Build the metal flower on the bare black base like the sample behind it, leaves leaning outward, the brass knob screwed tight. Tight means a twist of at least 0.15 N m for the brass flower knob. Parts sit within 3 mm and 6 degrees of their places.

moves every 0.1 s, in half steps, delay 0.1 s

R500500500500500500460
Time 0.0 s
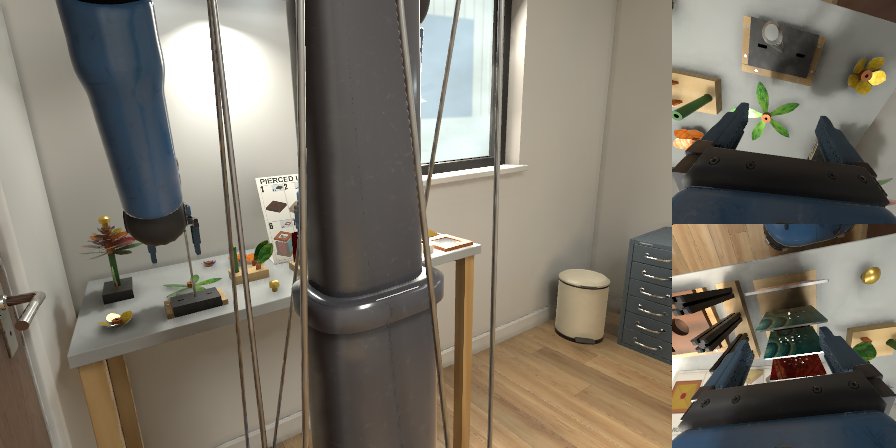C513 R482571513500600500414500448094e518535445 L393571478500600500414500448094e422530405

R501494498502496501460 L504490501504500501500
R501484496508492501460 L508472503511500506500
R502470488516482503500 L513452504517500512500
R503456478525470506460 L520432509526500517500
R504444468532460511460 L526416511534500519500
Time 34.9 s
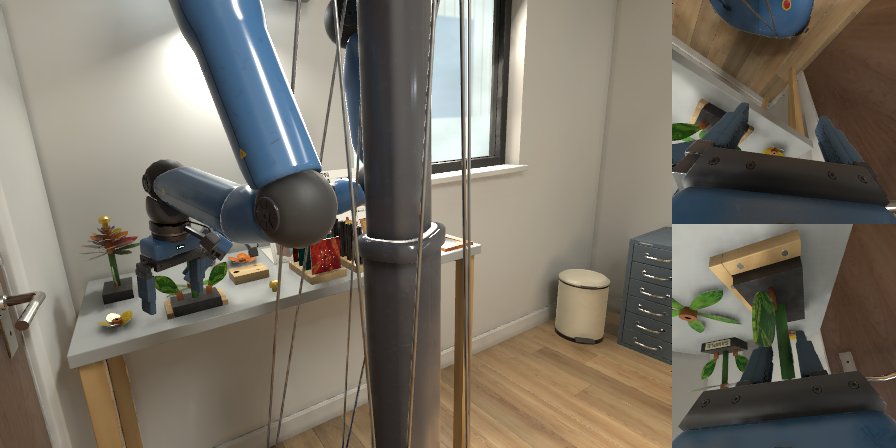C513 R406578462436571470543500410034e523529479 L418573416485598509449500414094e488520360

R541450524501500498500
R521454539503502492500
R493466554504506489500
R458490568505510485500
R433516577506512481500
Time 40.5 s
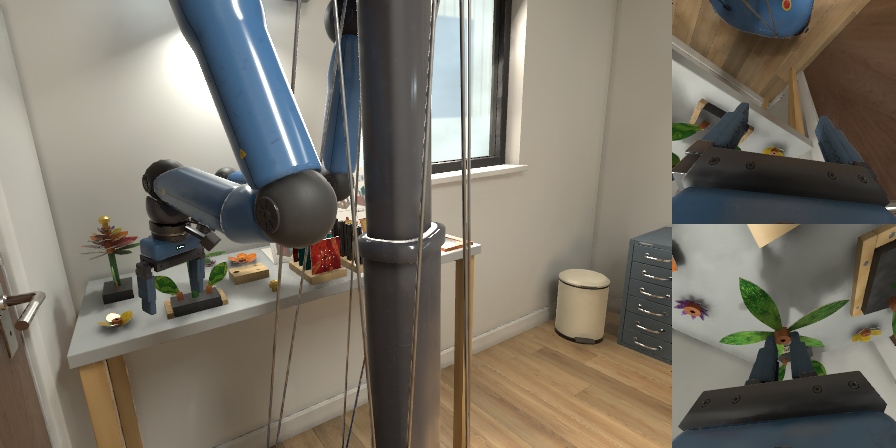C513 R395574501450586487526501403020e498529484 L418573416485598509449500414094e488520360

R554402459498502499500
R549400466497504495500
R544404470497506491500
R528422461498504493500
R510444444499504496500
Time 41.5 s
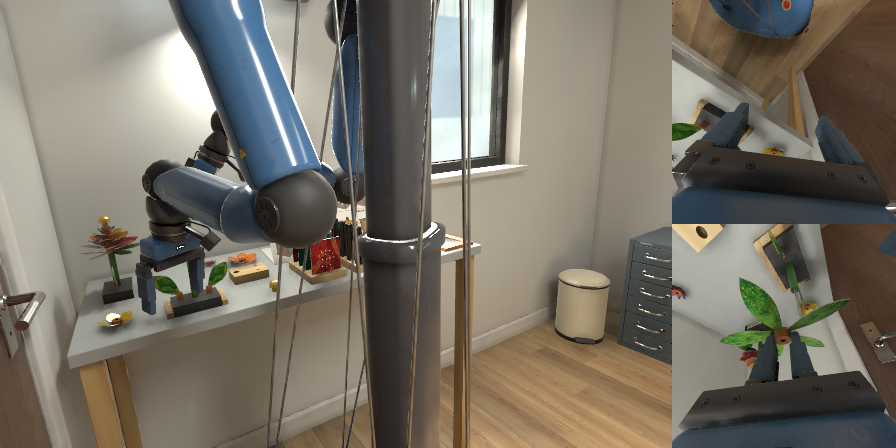C513 R407540468449586490519500402020e506530479 L418573416485598509449500414094e488520360

R495500471499500504500
R496500486
R498500493499500502500
hold
hold
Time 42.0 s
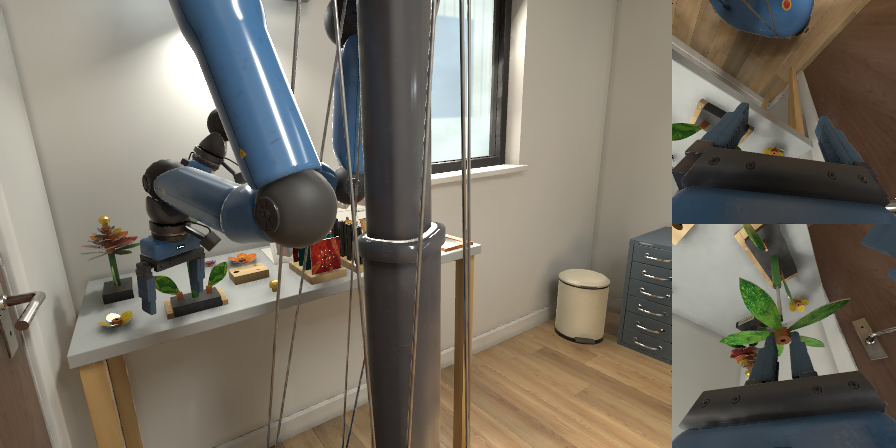C513 R406540462446584490519500402020e506530478 L418573416485598509449500414094e488520360

hold
hold
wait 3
R500510500
R500522500
R500520500
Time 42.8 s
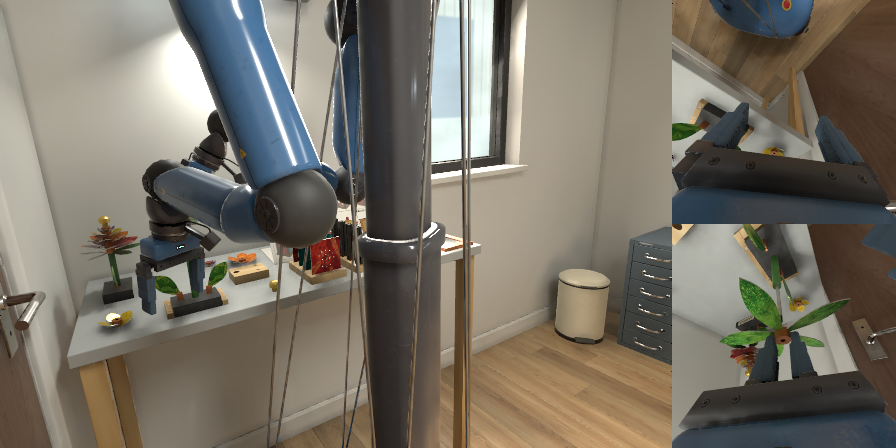C513 R406541462447584490519500402020e507530478 L418573416485598509449500414094e488520360

R502514501
R502514501
R502514501
R502514501
R502514501
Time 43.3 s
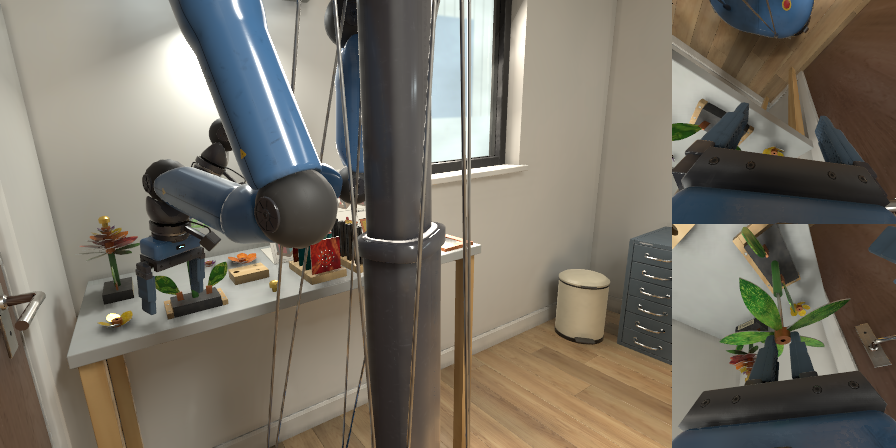C513 R406546462446584490519500402020e510530479 L418573416485598509449500414094e488520360

R502510501
hold
hold
hold
R500518500500500494500
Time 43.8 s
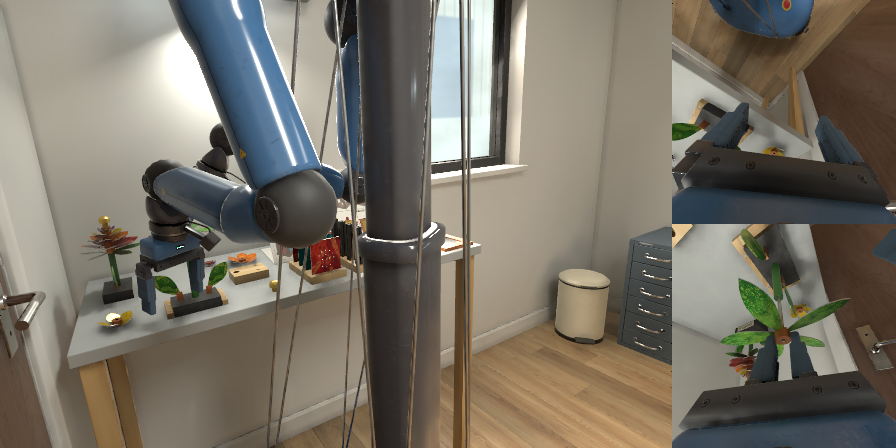C513 R406548462446584490519500402020e511530479 L418573416485598509449500414094e488520360

R498536499502500488500
R498542499
R500542500
R500544500
R500542500
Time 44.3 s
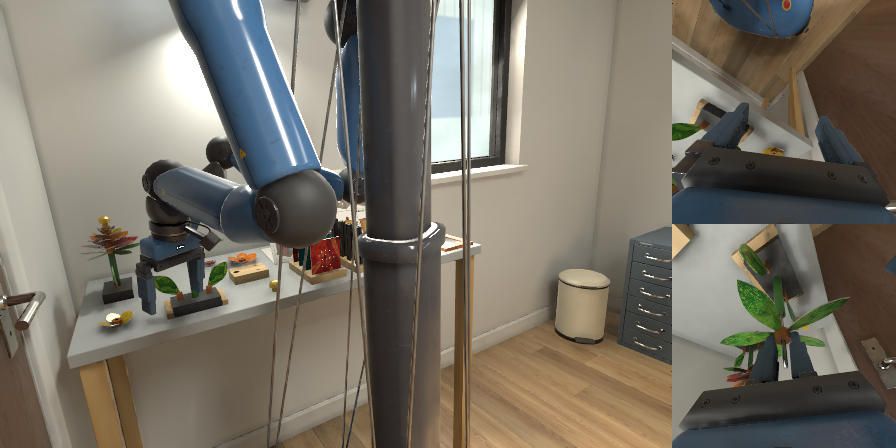C513 R406558462451587491519500402020e510530479 L418573416485598509449500414094e488520360

R502532501
R500520500
R500510500
R500502500
hold
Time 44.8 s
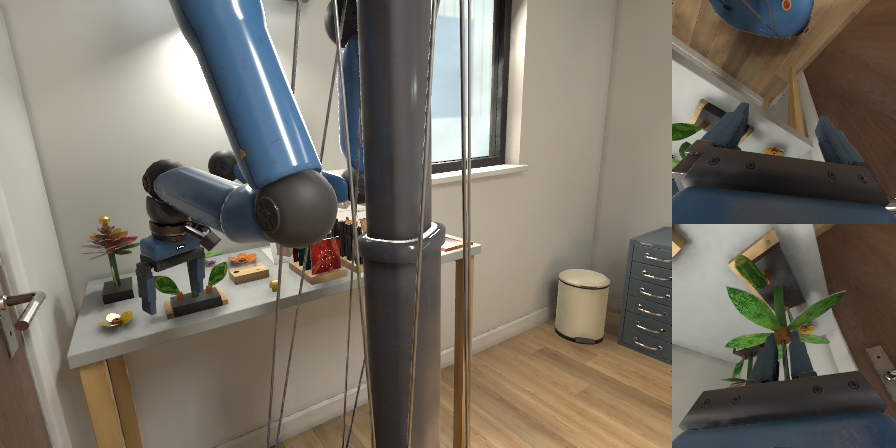C513 R406565462451586491519500402020e512530479 L418573416485598509449500414094e488520360

hold
R500500500500500500512
hold
hold
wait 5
R509482503
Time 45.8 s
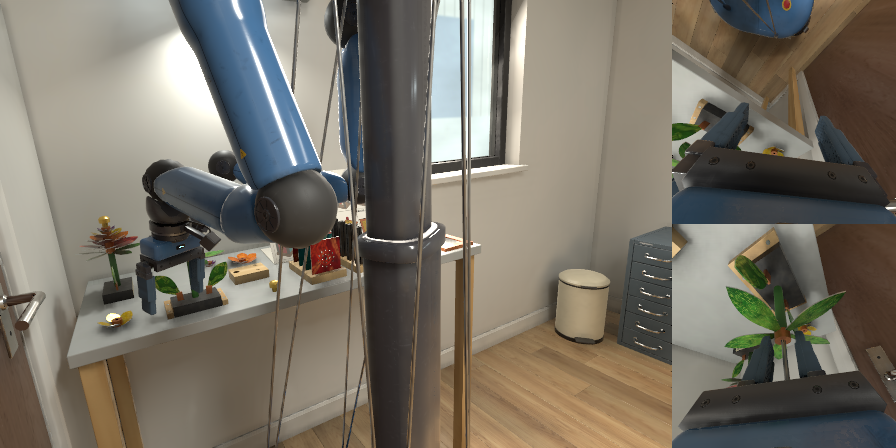C513 R406565462451586491519500402032e512530479 L418573416485598509449500414094e488520360

R522464505
R532450506
R538438513
R546430534501502498500
R555428556501504498500
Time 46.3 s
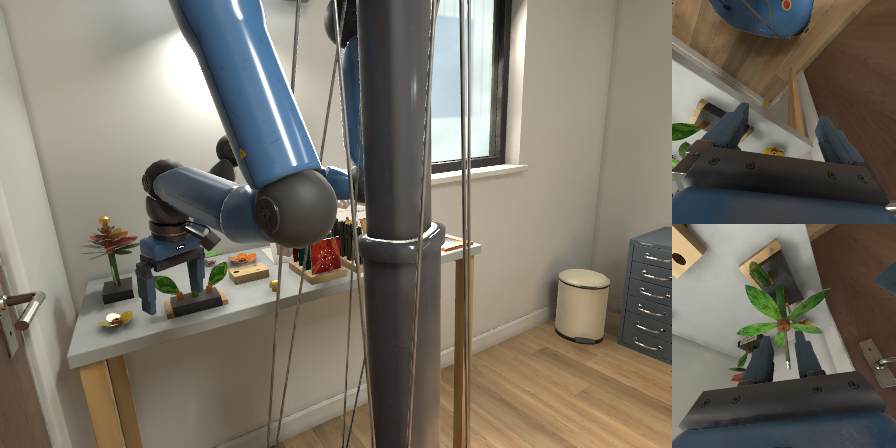C513 R412554464450586491519500402032e516530480 L418573416485598509449500414094e488520360

R557438578500506500500
R555452594501508498500
R552466604501510498500
R550474609501510498500
R549482613501512498500
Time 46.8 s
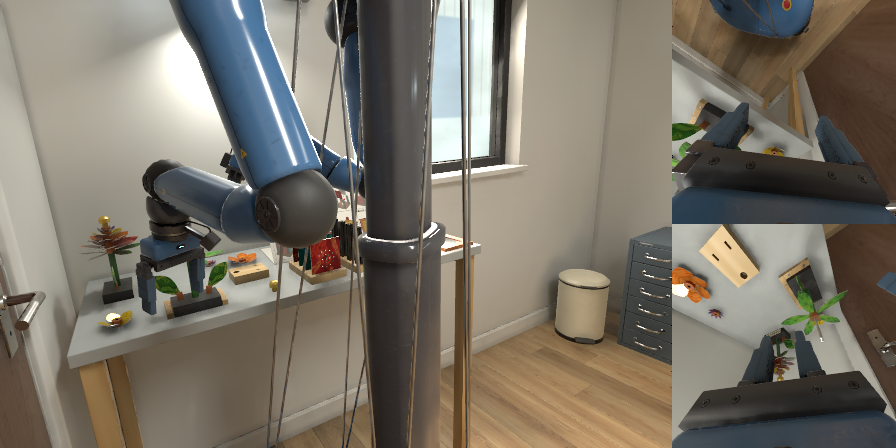C513 R427539486451587494512500401032e523529477 L418573416485598509449500414094e488520360

R548488615500514500500
R549492613500514500500
R552494612501516498500
R558498612503520499500
R563498609502522501500
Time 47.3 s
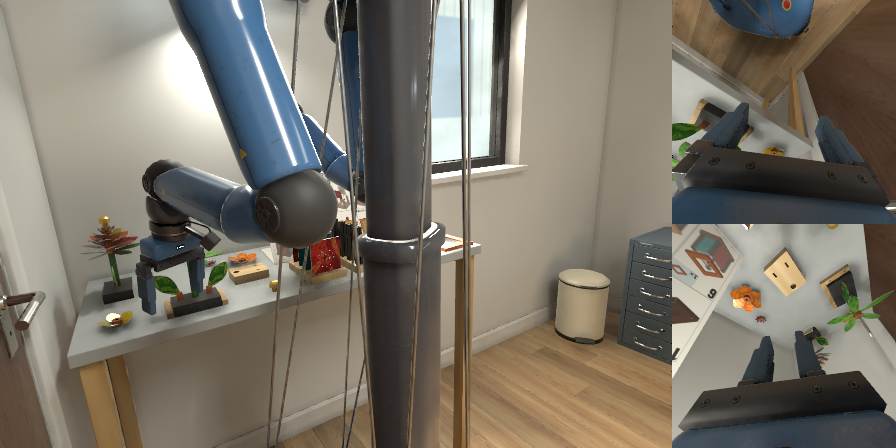C513 R441535517451587499500499400032e518530473 L418573416485598509449500414094e488520360

R572498602502524501500
R582498596504526501500
R591498587504530501500
R598496579504534501500
R604498574504538499500
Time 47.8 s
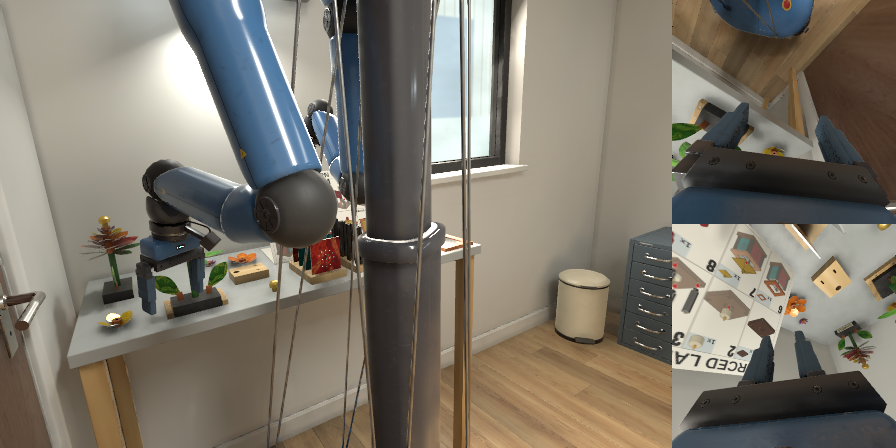C513 R462534544450586512477500403032e512530475 L418573416485598509449500414094e488520360

R608500569504540499500
R608504567503540499500
R610506570503538499500
R606506575503538499500
R603510578500538500500
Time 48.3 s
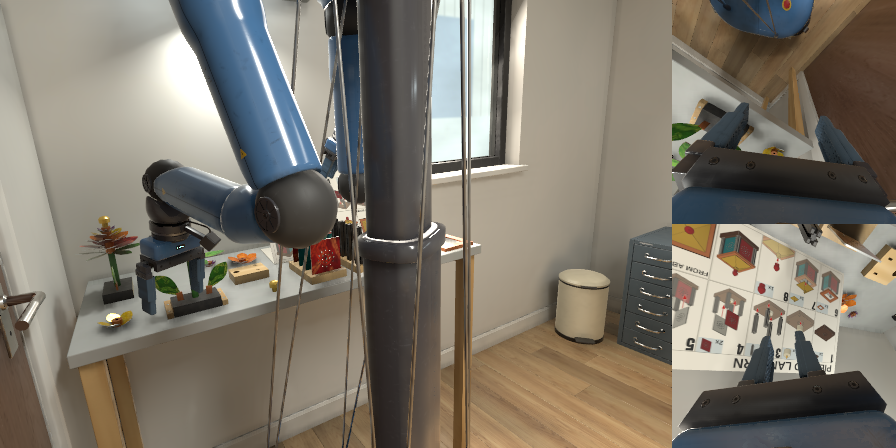C513 R491534563458585531444502417032e511530480 L418573416485598509449500414094e488520360

R600512581500536500500
R598514585501536498500
R596518586499536497500
R592524585498534499500
R589530586500532500500
